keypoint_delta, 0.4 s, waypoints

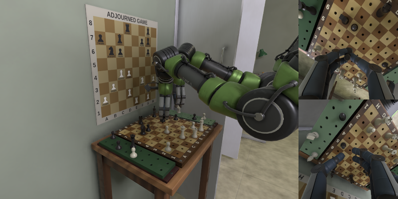R 136 235 747, 1 100 -7, 17 -7 -98, 18, tips 0 -18 146, 12 17 147, -12 17 147. L 62 251 627, -3 99 -11, 13 12 98, 1, tips 0 10 145, 12 -11 146, -12 -7 146. Base. Camera 327, 0 28 96, 100 0 0

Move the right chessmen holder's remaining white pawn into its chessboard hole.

R599520522508501488505499497t500500500i500499500m500500500 L502516609499501508498500499t500500500i500501500m500499501 B500500500
